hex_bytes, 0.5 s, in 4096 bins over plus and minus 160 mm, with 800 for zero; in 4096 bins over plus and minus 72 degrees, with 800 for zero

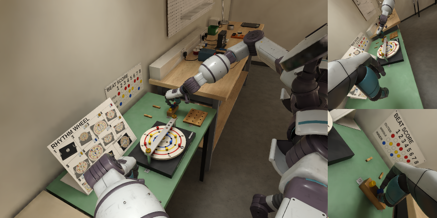R 29 859 1210, 1 93 36, -95 -10 30, 4, tips 21 39 153, 24 73 154, 9 54 87. L -153 709 485, -1 100 1, -6 1 -100, 40, tips 22 -28 153, 34 -88 155, 9 -89 154. Base. Camera 923, -2 60 80, 100 4 0

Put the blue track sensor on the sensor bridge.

84780E51A800800800FFF7FF8107FB8008008008018037C4800800800800800800A8C800800800800800800800800800800800800
